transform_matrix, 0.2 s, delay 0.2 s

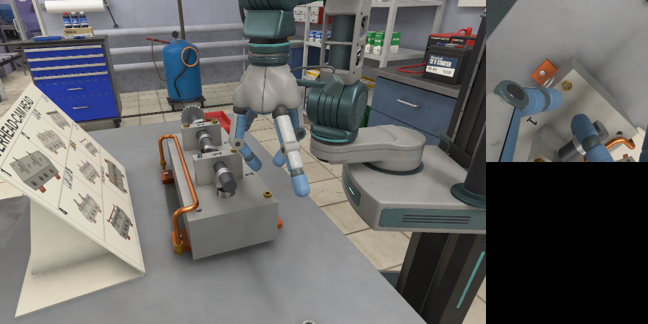R 385 278 176, 0 0 -100, 93 38 0, 21, tips 0 -20 158, 124 0 138, 0 20 158, -124 0 138. Base. Camera 386 738 413, 8 -88 -47, -100 -8 -3
matrix: -0.379 0.926 0.000 0.385 0.926 0.379 0.001 0.278 0.001 0.000 -1.000 0.176; gripper: 0.021; thumb: 0.000 -0.020 0.158; index: 0.124 0.000 0.138; middle: 0.000 0.020 0.158; ring: -0.124 0.000 0.138
base: 0.000 0.000 0.000

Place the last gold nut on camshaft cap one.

matrix: -0.379 0.925 -0.001 0.384 0.925 0.379 0.000 0.279 0.000 -0.001 -1.000 0.134
